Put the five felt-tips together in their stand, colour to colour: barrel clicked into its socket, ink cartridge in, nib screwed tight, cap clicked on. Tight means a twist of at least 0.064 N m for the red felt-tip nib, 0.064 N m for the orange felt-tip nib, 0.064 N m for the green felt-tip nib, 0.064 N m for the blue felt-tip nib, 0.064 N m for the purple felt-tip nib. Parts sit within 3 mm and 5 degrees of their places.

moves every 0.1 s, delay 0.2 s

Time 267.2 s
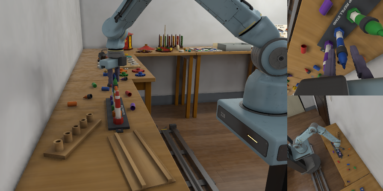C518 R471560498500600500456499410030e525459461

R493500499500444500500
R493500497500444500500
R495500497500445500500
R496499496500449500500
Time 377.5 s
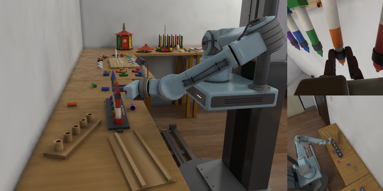C518 R473557468407509535465500406020e590511444

R500502501
hold
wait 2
R500501501501500499511
hold
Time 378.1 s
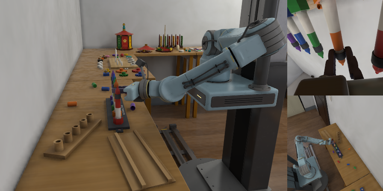C518 R473558468407508535465499406020e590512444

hold
R500500500
hold
R501500501499500497500
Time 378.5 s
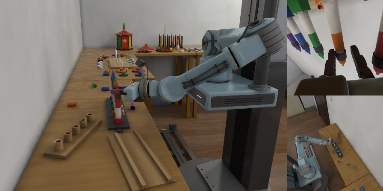C518 R473559468407509535465500406031e590512444

R501500503497500493500
R501500502495500487500
R501500500493500481500
R501501500492499477500e479444516
